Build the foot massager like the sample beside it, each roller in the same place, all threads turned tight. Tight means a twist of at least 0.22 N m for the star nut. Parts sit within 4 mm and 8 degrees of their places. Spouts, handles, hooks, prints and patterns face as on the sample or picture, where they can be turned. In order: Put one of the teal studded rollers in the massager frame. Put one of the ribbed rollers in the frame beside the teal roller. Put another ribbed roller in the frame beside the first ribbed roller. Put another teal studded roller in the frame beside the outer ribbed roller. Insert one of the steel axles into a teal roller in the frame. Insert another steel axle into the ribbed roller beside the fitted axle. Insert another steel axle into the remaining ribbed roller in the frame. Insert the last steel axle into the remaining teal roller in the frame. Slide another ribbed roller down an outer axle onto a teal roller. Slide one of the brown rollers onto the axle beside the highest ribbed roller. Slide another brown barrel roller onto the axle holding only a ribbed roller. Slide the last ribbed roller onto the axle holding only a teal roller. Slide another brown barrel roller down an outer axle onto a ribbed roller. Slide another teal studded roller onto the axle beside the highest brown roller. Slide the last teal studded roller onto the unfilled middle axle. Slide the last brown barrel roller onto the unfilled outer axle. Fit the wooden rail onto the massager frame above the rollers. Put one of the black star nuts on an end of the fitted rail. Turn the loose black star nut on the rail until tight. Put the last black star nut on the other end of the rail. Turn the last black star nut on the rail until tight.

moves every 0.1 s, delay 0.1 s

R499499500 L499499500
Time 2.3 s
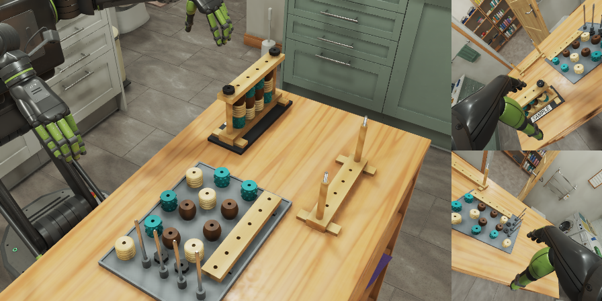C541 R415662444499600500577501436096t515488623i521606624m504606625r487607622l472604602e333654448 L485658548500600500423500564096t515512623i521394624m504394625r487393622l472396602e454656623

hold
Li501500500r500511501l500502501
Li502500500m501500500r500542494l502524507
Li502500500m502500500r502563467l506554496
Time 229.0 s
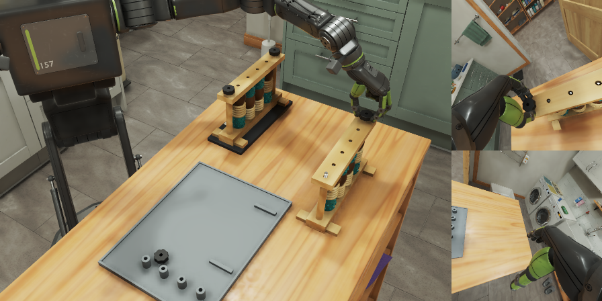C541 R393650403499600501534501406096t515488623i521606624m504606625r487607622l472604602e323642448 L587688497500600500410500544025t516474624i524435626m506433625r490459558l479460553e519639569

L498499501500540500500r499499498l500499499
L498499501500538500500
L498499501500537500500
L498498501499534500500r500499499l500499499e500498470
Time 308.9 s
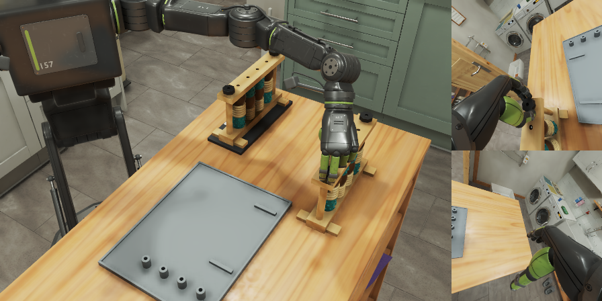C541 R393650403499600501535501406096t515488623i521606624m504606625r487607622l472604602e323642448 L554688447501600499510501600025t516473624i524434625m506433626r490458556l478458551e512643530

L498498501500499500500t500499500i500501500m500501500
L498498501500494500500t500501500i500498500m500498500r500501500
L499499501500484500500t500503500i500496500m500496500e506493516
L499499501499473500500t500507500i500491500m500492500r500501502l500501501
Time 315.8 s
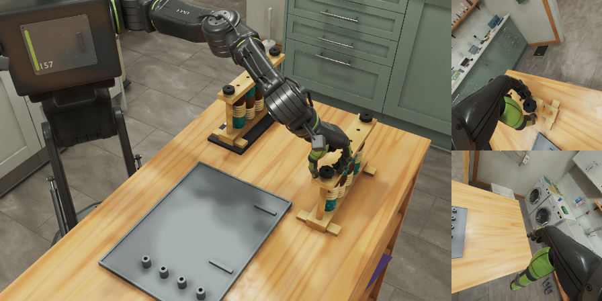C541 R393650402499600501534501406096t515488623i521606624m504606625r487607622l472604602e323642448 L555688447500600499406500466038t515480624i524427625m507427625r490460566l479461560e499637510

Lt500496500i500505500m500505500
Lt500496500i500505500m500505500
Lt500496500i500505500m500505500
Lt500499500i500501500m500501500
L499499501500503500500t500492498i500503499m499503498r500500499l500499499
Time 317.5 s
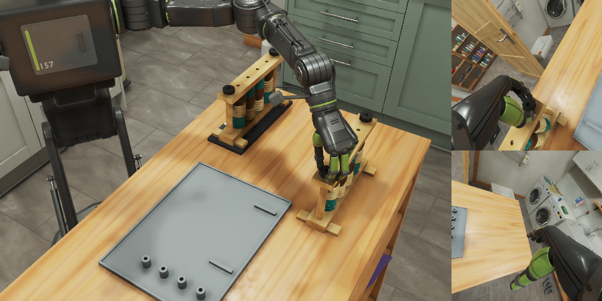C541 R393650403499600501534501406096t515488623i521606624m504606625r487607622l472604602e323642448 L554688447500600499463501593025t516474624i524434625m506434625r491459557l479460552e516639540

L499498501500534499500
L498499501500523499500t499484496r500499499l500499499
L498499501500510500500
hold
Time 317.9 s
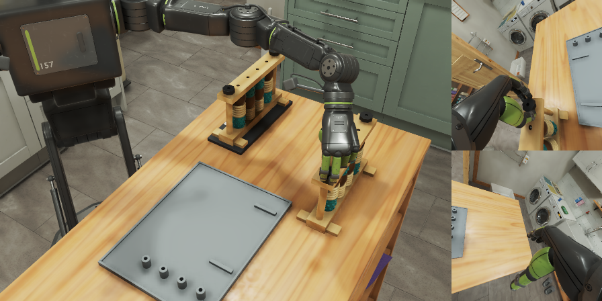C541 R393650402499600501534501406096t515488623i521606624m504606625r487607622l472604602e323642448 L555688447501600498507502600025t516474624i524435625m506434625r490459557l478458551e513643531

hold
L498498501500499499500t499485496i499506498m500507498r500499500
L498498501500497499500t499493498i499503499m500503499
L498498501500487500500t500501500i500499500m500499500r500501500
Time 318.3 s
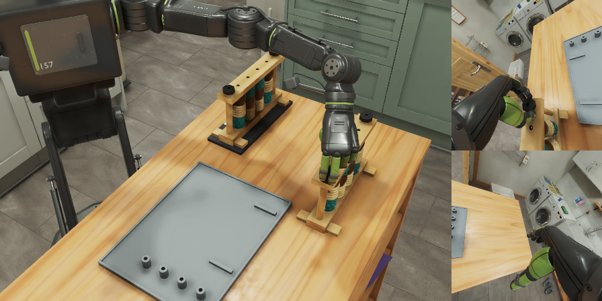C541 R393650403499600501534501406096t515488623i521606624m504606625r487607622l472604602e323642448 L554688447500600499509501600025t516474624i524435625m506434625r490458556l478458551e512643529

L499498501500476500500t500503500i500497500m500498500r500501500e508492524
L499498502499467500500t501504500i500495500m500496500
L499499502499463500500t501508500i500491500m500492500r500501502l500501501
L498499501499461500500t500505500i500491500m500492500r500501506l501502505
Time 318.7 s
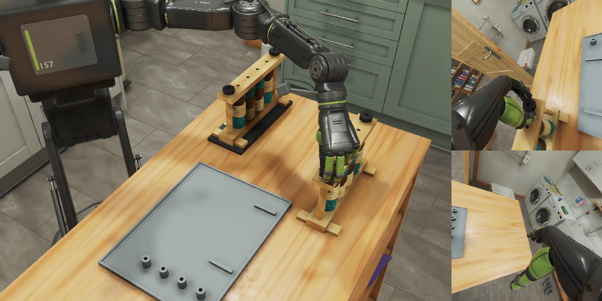C541 R393650403499600501534501406096t515488623i521606624m504606625r487607622l472604602e323642448 L555688447501600499472501596033t515478624i524430625m506430625r490458556l478458551e516639540

L498498500500460501500i500495500m500495500r500501505l500502504
L498498500500460501500i500499500m500499500l501502504e494488486
L499498500500456500500r500500502l501502503
L499498500500451500500r500500502l501501503
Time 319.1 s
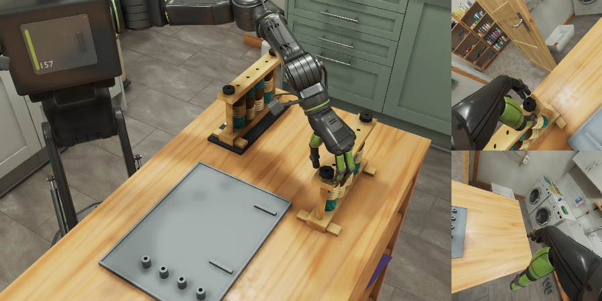C541 R393650403499600501534501406096t515488623i521606624m504606625r487607622l472604602e323642448 L555688447500600499423501564044t515482624i524424625m506424625r490460562l478461556e514634536

L499498501499448500500r500500502e479493457
L499498501500447500500r500500502
L499497501500453500500r500500502l500500501
L497499501500462501500r500500502
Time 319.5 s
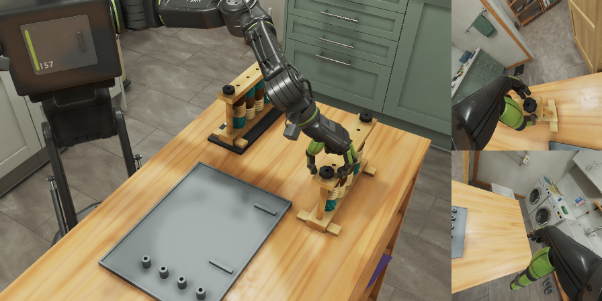C541 R393650403499600501534501406096t515488623i521606624m504606625r487607622l472604602e323642448 L555688447501600499400501504044t515482624i524424625m506424625r490460564l479461558e507632523

L497500502500476501500l500499501
hold
L499499503500498500500
hold
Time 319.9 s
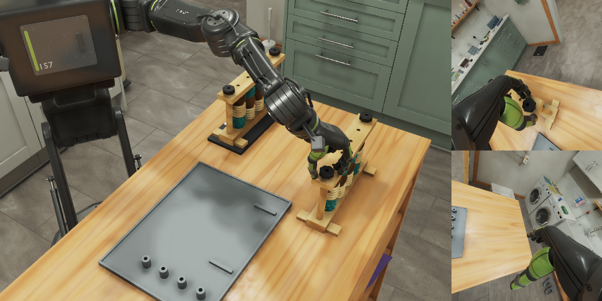C541 R392650402499600501534501406096t515488623i521606624m504606625r487607622l472604602e323642448 L555688447500600499406500467043t515482624i524424625m506424625r490460566l479461559e498636510

hold
hold
hold
Lt500495500i500505500m500505500
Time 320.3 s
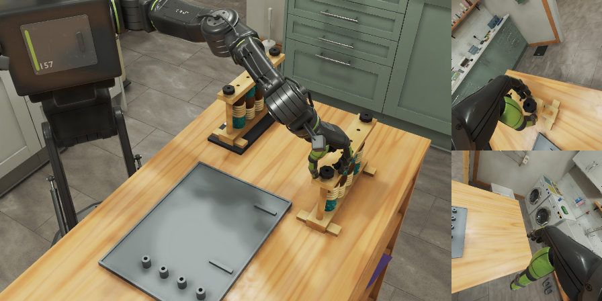C541 R393650403499600501534501406096t515488623i521606624m504606625r487607622l472604602e323642448 L555688447500600499406500467043t515482624i524424625m506424625r490460566l479461559e498636510

L498498502500499500500
Li500505500m500505500
Lt500496500i500505500m500505500
Lt500496500i500504500m500505500
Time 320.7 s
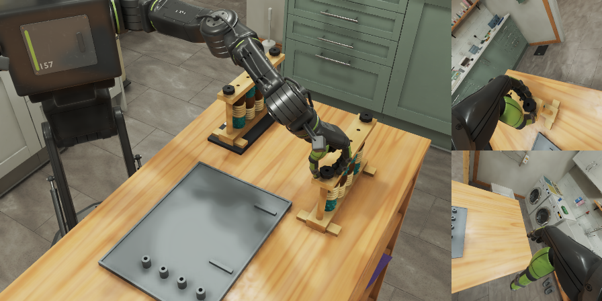C541 R393650403499600501534501406096t515488623i521606624m504606625r487607622l472604602e323642448 L555688447500600499406499466034t515478624i524429625m506429625r490460566l479461559e498636509

Li500505500m500505500
Lt500501500i500505500m500505500
L499499502500503500500t500497499i500501500m500502499
L499499502500514500500t500490498i499503499m500504498r500500498l500500499
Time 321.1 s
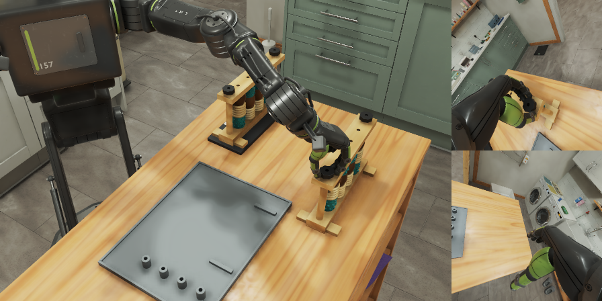C541 R393650402499600501534501406096t515488623i521606624m504606625r487607622l472604602e323642448 L555688447500600499406500466028t515477625i524433626m506434626r490460566l479461559e498636509

L498499501500526499500t501483496i499505498m500506497r500500497l500500497
L498498502499539499500t501482496i499507498l501500497e529488541
L499498502500548500500i499508498m500508497r500500497
L499499501500552500500r500500497l501499498
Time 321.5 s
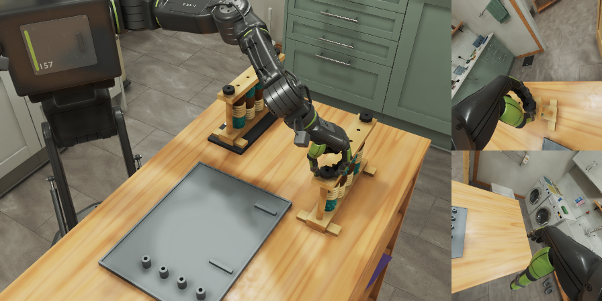C541 R393650403499600501535501406096t515488623i521606624m504606625r487607622l472604602e323642448 L555688447501600499401501510025t516474624i524433625m506434625r490460563l479461557e510632527

L498499501500551500500i499509498l500500498
L498499501499547500500r500500497l500500498
L498499500499543500500l500500498e507509514
L498499500500541499500r500499497l500499498
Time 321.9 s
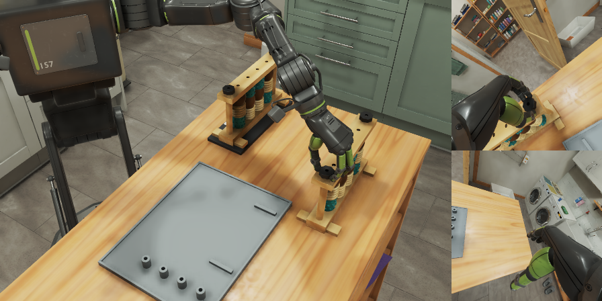C541 R393650403499600501534501406096t515488623i521606624m504606625r487607622l472604602e323642448 L555688447500600499426501567025t516473624i524433625m506434625r491460560l479460554e515635538

L498499501500540499500
L498499501500539500500
L498499501500537500500t500484495r499499499l500499498
L498498501500534499500
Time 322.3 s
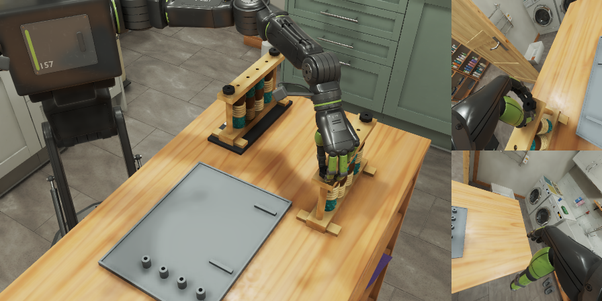C541 R393650403499600501534501406096t515488623i521606624m504606625r487607622l472604602e323642448 L555688447500600499476501597025t516474624i524433625m506434625r491459558l479459552e515640538

L497498501499523499500
L497499501499510499500r500499499
hold
hold
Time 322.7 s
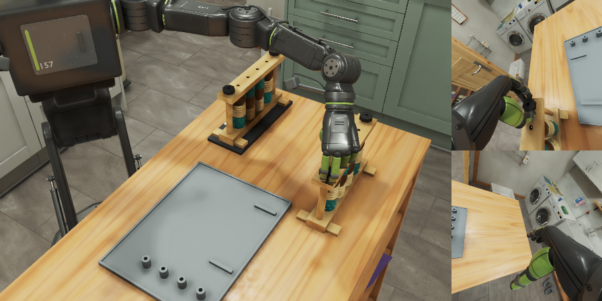C541 R393650402499600501535501406096t515488623i521606624m504606625r487607622l472604602e323642448 L555688447501600498509502600025t515474624i524434625m506434625r490458556l478458551e512643530

Lt500485497i499508498m500507498
L498498501500497500500t500493499i499503499m500503499
L498498501500487500500t500501500i500499500m500499500
L498498501500476500500t500502500i500497500m500497500
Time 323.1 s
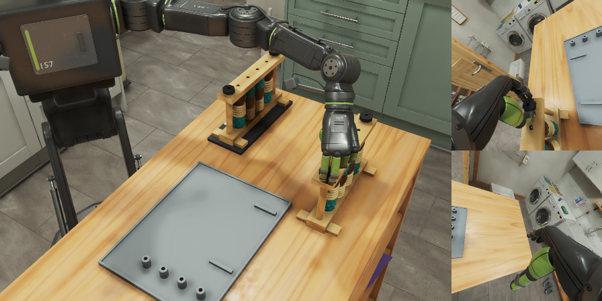C541 R393650403499600501534501406096t515488623i521606624m504606625r487607622l472604602e323642448 L555688447501600498508502600026t515475624i524434625m506434625r490458556l478458551e513643530

L498499502500468500500t501504500i500495500m500496500e508489521
L498498501500463500500t501507500i500491500m500491500r500502502l500501501
L498498501499461501500i500493500m500493500r500502506l500502505
L498498500499460501500t500503500i500496500l500501504e497486496
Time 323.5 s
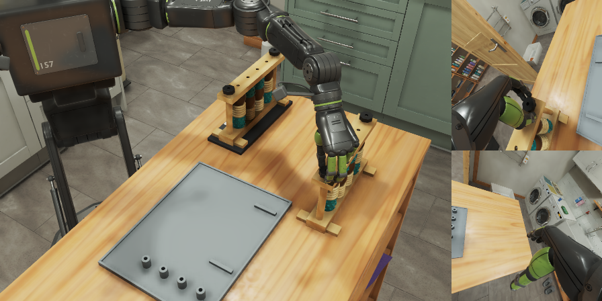C541 R393650403499600501534501406096t515488623i521606624m504606625r487607622l472604602e323642448 L555688447501600499465501594036t515479624i524428625m506429625r490458557l478459551e516639540

L499499501500459501500l501502504
L499498500500456500500r500500502l501501504
L500498501500451500500r500500502l501501504e485491466
L499497501500448500500r500500502
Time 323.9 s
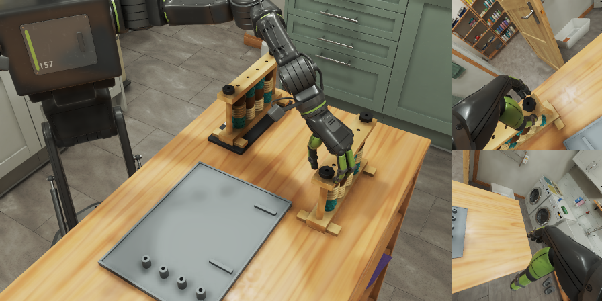C541 R393650403499600501534501406096t515488623i521606624m504606625r487607622l472604602e323642448 L555688447500600499413501550043t515482624i524424625m506424625r490460563l479461557e512632533

L499498501500447500500r500500502
L498499501500453500500r500500502
L497499501500462501500
L497499502500476501500
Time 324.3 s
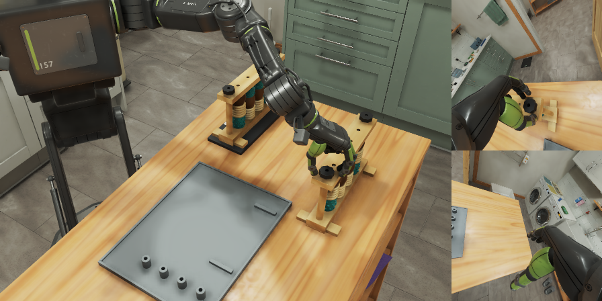C541 R393650402499600501534501406096t515488623i521606624m504606625r487607622l472604602e323642448 L555688447501600499401501488043t515482624i524424625m506424625r490460565l479461559e504633518

L497499502500490500500
hold
L499499503500500500500
Lt500497500i500503500m500503500
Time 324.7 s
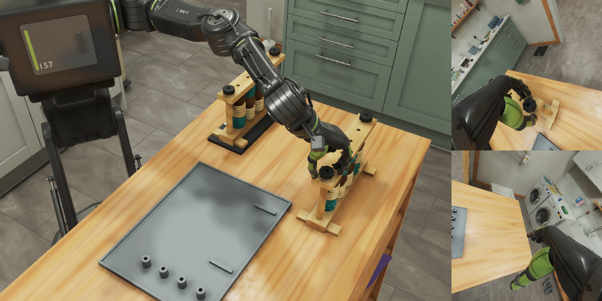C541 R393650402499600501535501406096t515488623i521606624m504606625r487607622l472604602e323642448 L555688447500600499406500467043t515482624i524424625m506424625r490460566l479461559e499636510

Lt500495500i500505500m500505500
L498499501500499500500t500495500i500505500m500505500
Lt500496500i500505500m500505500
Lt500496500i500505500m500505500
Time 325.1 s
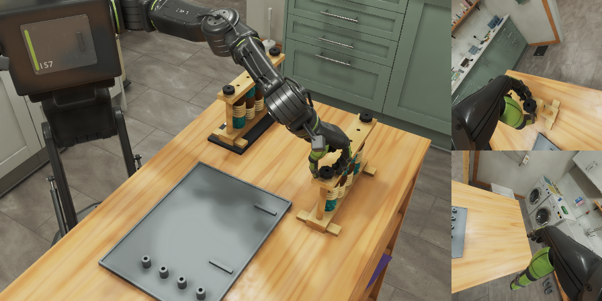C541 R393650402499600501534501406096t515488623i521606624m504606625r487607622l472604602e323642448 L555688447500600499406500466035t515478624i524428625m506429625r490460566l479461559e498636510

Lt500496500i500505500m500505500
Lt500496500i500505500m500505500
Lt500499500i499501500m500501500
L499499502500501500500t501492498i499503499m500503498r500500499
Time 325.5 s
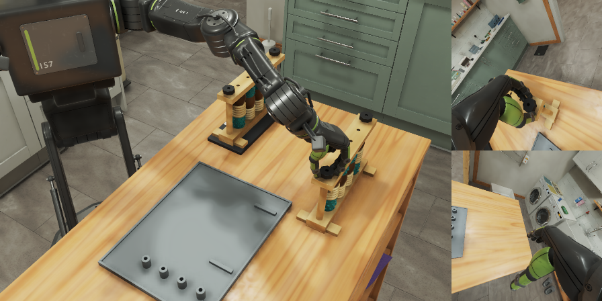C541 R393650403499600501534501406096t515488623i521606624m504606625r487607622l472604602e323642448 L555688447500600499406500466028t515476625i524434626m506434626r490460566l479461559e498636510

L499499501500510500500t501485496i499506498m500506497r500500497l500499498e507495509
L499499502500522500500t501481495i499508498m500508497l501500497
L499498502500536500500t501483495r500500497l501500497
L499498502500546500500t501483495i499508498m500509497r500500497l501500497e528493545
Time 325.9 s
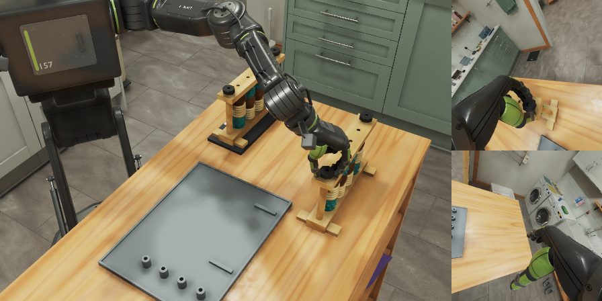C541 R392650402499600501534501406096t515488623i521606624m504606625r487607622l472604602e323642448 L555688447500600500400500496025t516474624i524434625m506434625r490460563l479461557e506633520

L499498502499551500500r500500497
L499499501499552499500t500483496r500500497l500500498
L498498501499549499500r500499497l500500498e514508529
L498498501500545499500
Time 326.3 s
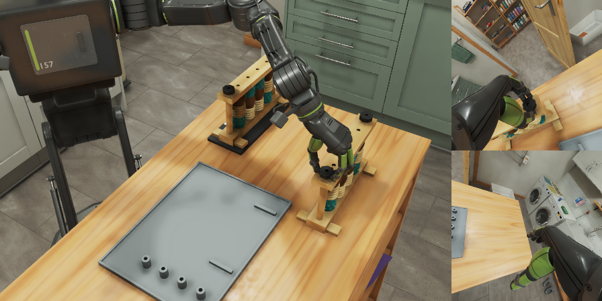C541 R393650403499600501534501406096t515488623i521606624m504606625r487607622l472604602e323642448 L555688447501600499418501557025t516474624i524434625m506434625r490460559l479461554e513633534

L498499501500542500500
L498499501500540500500t499484496r499499498l500499499
L498498501499539500500
L498498501499538499500
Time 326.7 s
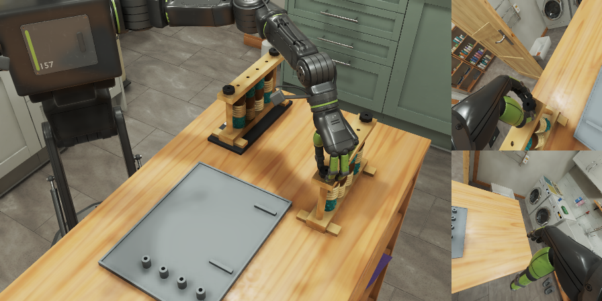C541 R393650403499600501534501406096t515488623i521606624m504606625r487607622l472604602e323642448 L555688447500600499465501594025t516474624i524434625m506434625r490459557l479460552e516638540

L498498501500535499500r500499499l500499499
L498499501500527499500
L498499501499514499500
hold
